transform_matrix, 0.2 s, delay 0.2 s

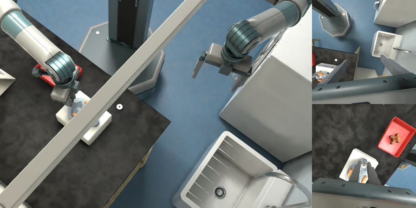R 668 17 131, 0 0 -100, -100 -3 0, 24. L 503 488 335, 1 0 -100, 0 100 0, 128. Camera 1070 331 1282, -40 0 -92, -30 94 13
right matrix: 0.033 -0.999 -0.001 0.668 -0.999 -0.033 0.002 0.017 -0.002 0.001 -1.000 0.131; gripper: 0.024
left matrix: -1.000 0.000 0.005 0.503 0.000 1.000 -0.001 0.488 -0.005 -0.001 -1.000 0.335; gripper: 0.128

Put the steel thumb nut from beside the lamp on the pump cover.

right matrix: -0.193 -0.981 -0.001 0.667 -0.981 0.193 0.001 0.018 -0.001 0.002 -1.000 0.131; gripper: 0.014
